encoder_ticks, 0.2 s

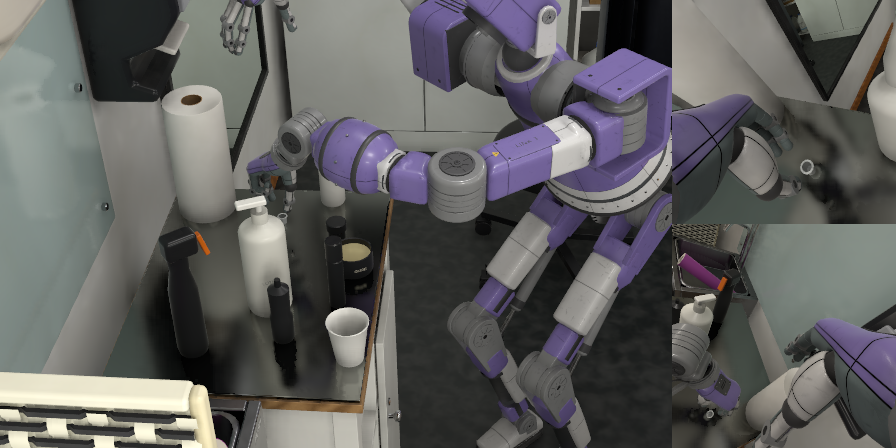R joints 28 127 40 101 115 -77 33, 462 -282 1205, 0 0 -100, 100 0 0, 96, tips 15 -12 123, 21 106 124, 4 106 125, -13 107 122. L joints 119 -6 -84 69 87 -58 -5, 497 -242 892, 0 1 -100, -18 98 1, 32, tips 15 -23 125, 23 -70 125, 6 -71 125, -10 -40 66. Torso joints 324. Camera 1399 1217 2092, -46 -66 -59, -79 61 -6
2367,3497,2502,3196,3357,1169,2425,96,15,-12,123,21,106,124,4,106,125,-13,107,122,3401,1980,1092,2838,3036,1387,1986,32,15,-23,125,23,-70,125,6,-71,125,-10,-40,66,324

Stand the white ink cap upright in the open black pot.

2366,3496,2502,3196,3357,1169,2425,96,15,-12,123,21,106,124,4,106,125,-13,107,122,3394,1975,1095,2827,3040,1391,1971,33,15,-23,124,23,-70,125,6,-71,125,-10,-40,66,324
